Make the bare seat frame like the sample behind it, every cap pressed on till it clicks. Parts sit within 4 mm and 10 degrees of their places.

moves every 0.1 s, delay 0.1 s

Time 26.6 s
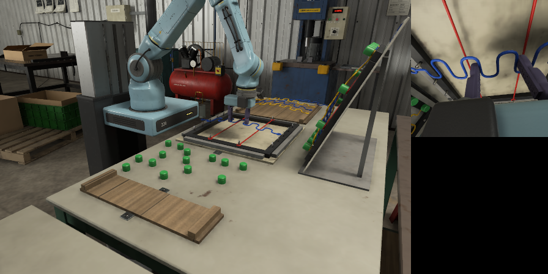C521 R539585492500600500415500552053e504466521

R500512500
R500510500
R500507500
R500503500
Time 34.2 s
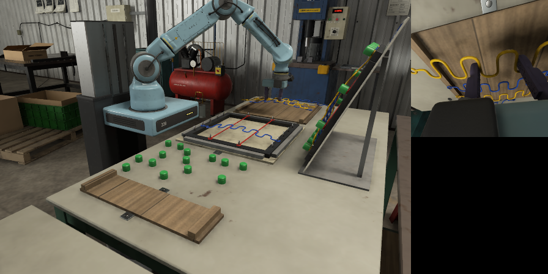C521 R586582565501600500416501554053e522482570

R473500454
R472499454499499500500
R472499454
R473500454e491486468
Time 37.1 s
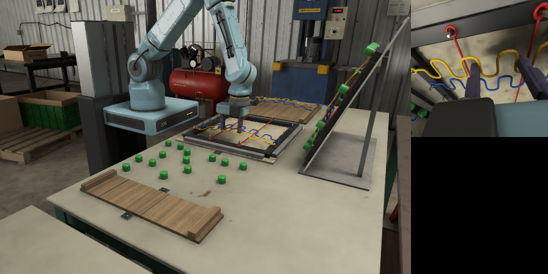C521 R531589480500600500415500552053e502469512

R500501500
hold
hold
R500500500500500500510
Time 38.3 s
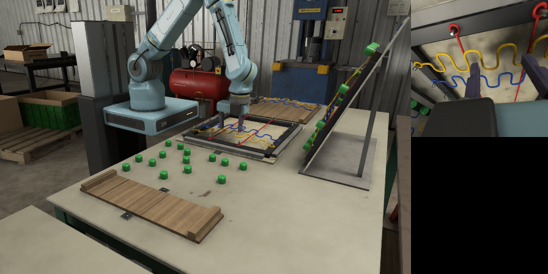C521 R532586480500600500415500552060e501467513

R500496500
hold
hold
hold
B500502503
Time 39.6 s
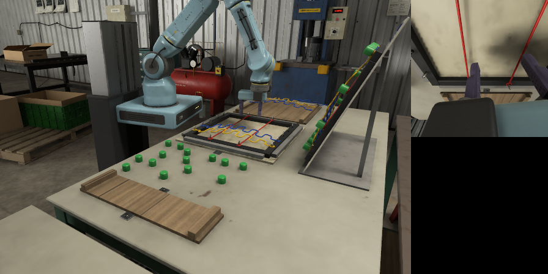C521 R557584522500600500405500531060e517466544

B511548576
B514546576
B518544574
B519540570
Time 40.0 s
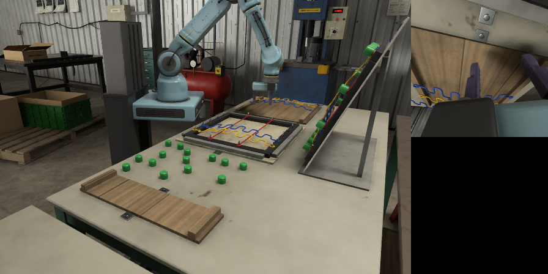C521 R578584569500600500400500509060e533466581

B518536564
B517530556
B516524547
B513518537
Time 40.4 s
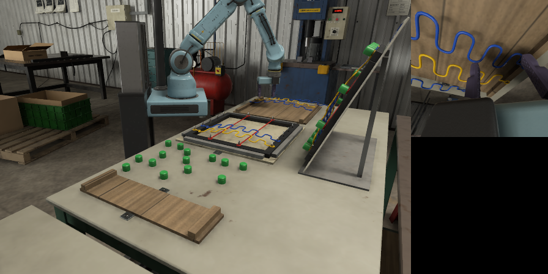C521 R589584607500600500401500490060e543466612

B509512525
B505506513
hold
hold
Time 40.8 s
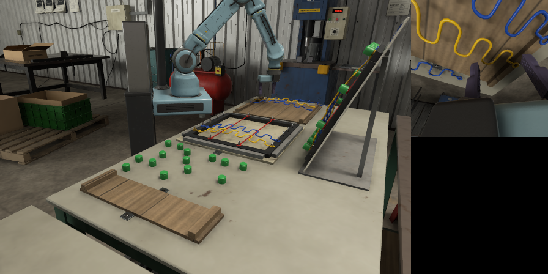C521 R592584621500600500401500483060e546466625

hold
hold
R500499500
R501496498
R502494495500501500500
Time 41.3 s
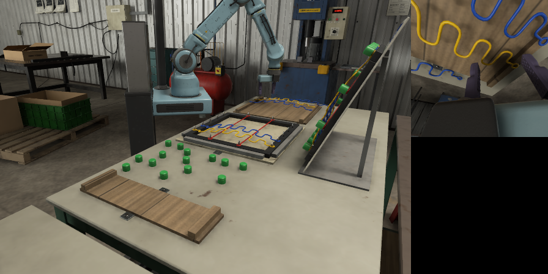C521 R592584620500600500401500484060e546466625

R505495487500508500500
R509497479500515500500
R511499476500519500500
R511500475500519500500
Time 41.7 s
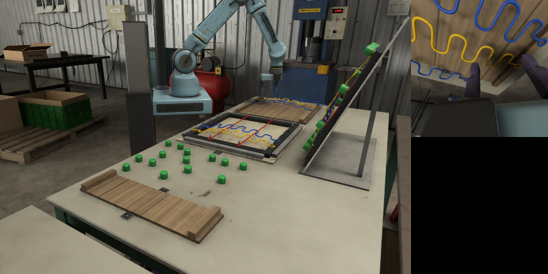C521 R594582615500600500400500495060e546466623

R510500475500519500500
R510500475500519500500
R510500476500519500500
R511500476500519500500
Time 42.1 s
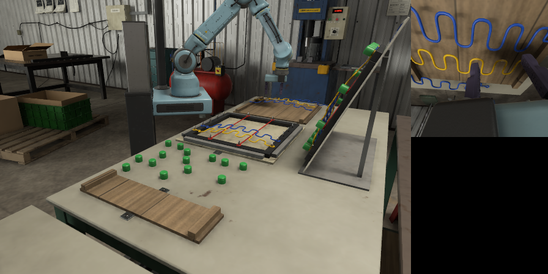C521 R598582604500600500403500524060e549468620

R509500479500519500500
R507501483499517500500
R505500487499511500500
R504500492
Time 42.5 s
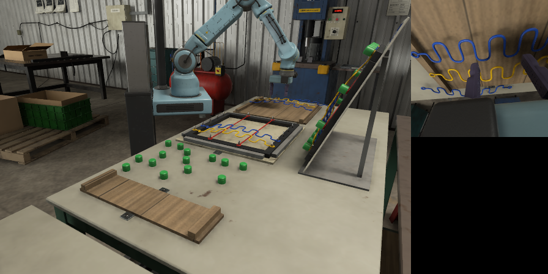C521 R602582594500600500414500551060e552471619

R502500496
hold
hold
hold
hold
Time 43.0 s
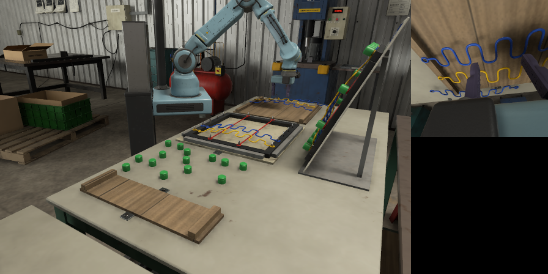C521 R603582592500600499416500554060e553472618

R500507500
R500514500
R500517500
R500516500501500499500
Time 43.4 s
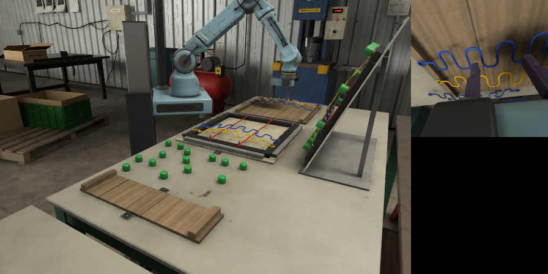C521 R603586592500600499415500553060e554474618

R499513500
R499508500500500500500
R499503501
hold
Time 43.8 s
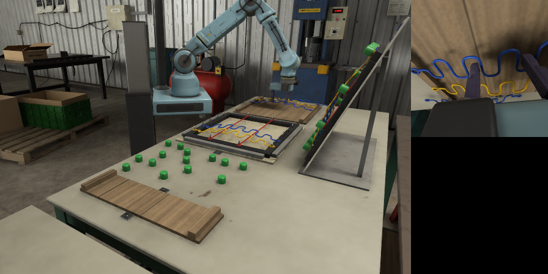C521 R602591592500600500415500553060e557476616

hold
R500500500500500500460
R500500500500500500460
R500500500500500500460
R500500500500500500490
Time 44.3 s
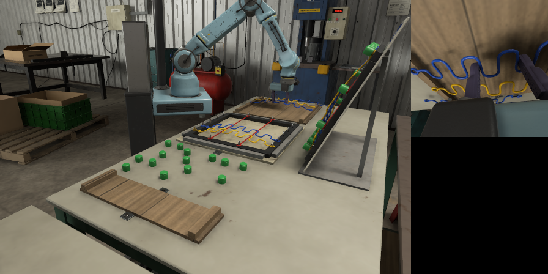C521 R602591592500600500415500553054e557477616

R500499500500500500490
R500490499500500500490
R497481495
R489478481
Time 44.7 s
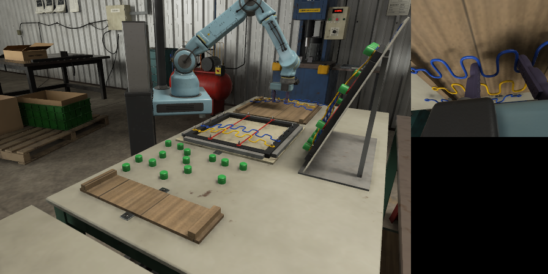C521 R602589592500600500415500553053e556476617

R480481466
R475489457
R473496455
R473500455
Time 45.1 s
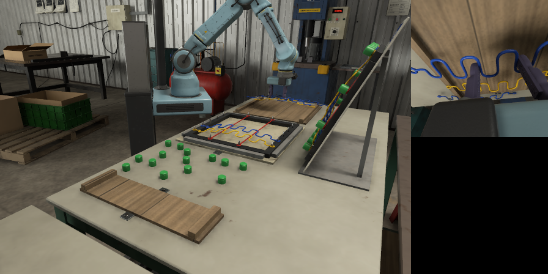C521 R594582579500600500415500553053e550469609

R473500454
R472500454500499500500
R473500455e488497466
R473499455e487498466
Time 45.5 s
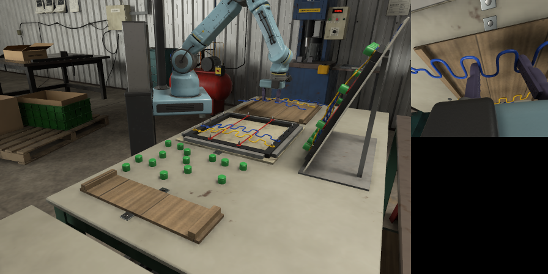C521 R581582560500600500415500553053e545467596

R473499454
R473500455
R473500455
R473500454
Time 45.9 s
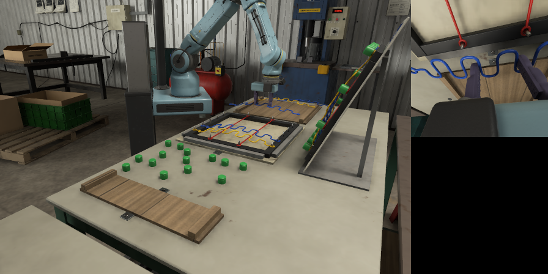C521 R569582540500600500415500552053e539467581

R473500454
R472500454
R473500455
R476501460
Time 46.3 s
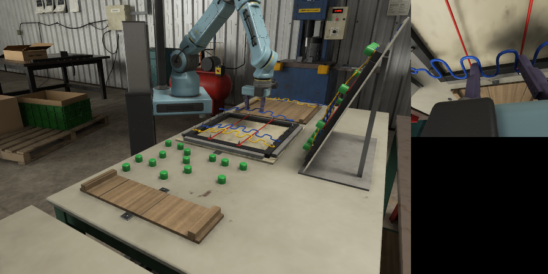C521 R556582521500600500415500552053e533469568

R480502467500499500500
R487504478
R492505487
R497504494
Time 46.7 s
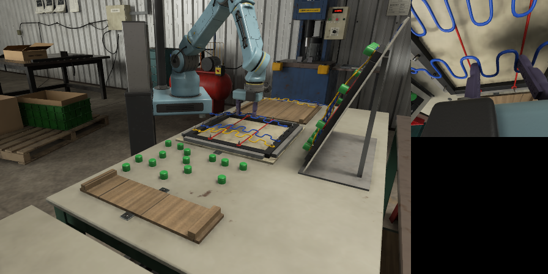C521 R547582506500600500414500552053e528472559

hold
hold
hold
R500503501
R500507501
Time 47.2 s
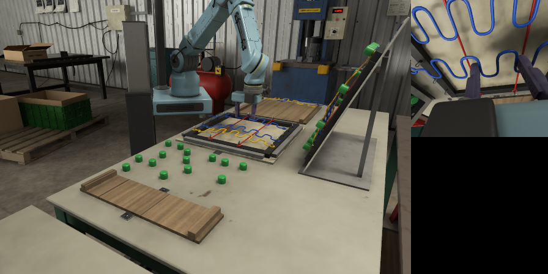C521 R546584505500600500414500552053e528473558

R500510500499501500500
R500511500
R500511500500500500500
R500510500
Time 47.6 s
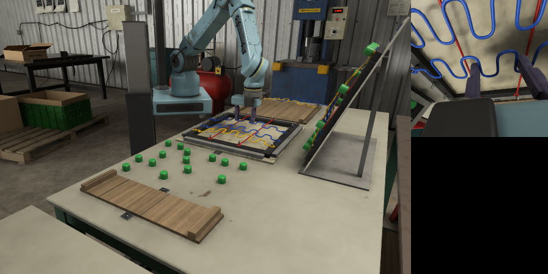C521 R546587505500600499415501552053e529475556

hold
hold
hold
hold
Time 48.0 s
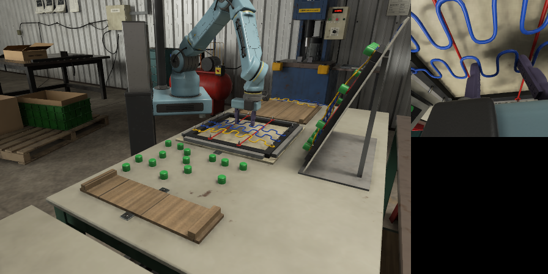C521 R546590505500600499415500552053e530477555

R500500500500500500510
R500500500500500500507
hold
hold
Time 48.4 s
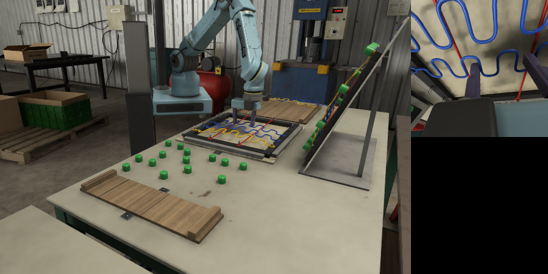C521 R546590505500600499415501552060e530477555

R500499500
R502491501
R506482505
R514480520
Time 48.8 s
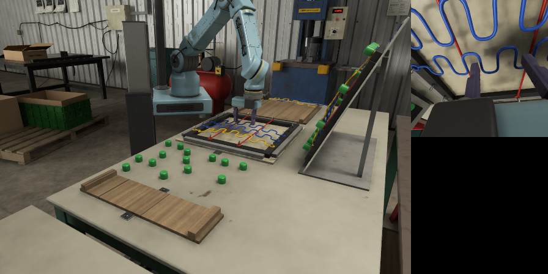C521 R547587505500600499415501552060e530476556

R522485536
R527491545
R527497546
R528500547
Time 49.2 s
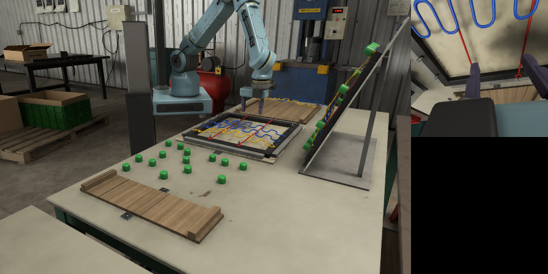C521 R557582521500600499415501552060e533470567

R528500547e512495528
R528500547
R527500546500501500500
R528500547
